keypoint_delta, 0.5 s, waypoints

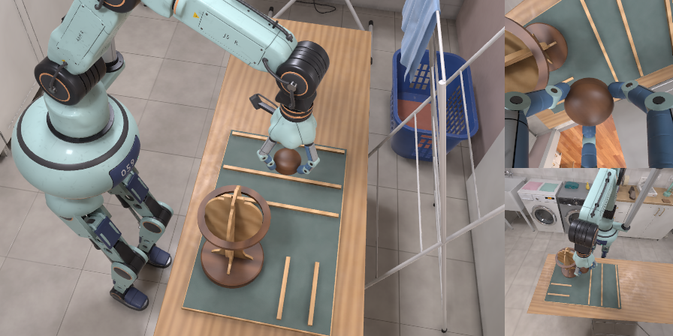R 112 832 627, 0 100 0, 92 0 39, 52, tips 0 -33 146, 29 17 146, -29 17 146. Base. Camera 1977, 4 81 59, 100 -5 0

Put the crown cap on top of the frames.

R422449432513499505485499494t500512496i485492495m515491495 B500500500
